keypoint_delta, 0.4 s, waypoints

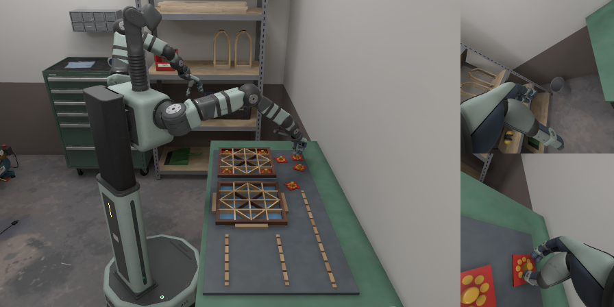R 340 791 1445, 0 100 2, 69 -2 72, 25, tips 13 20 104, 20 58 105, 6 58 105, -8 34 55. L -187 581 1725, 0 100 0, -70 0 -71, 81, tips 13 10 103, 18 -89 104, 3 -89 105, -11 -90 102. Base. Camera 834, 0 48 88, 100 -1 0

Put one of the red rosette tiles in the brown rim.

R501511499505500507494500495t500505499i500498500m500498500r500500500 L500500500501500500501500500
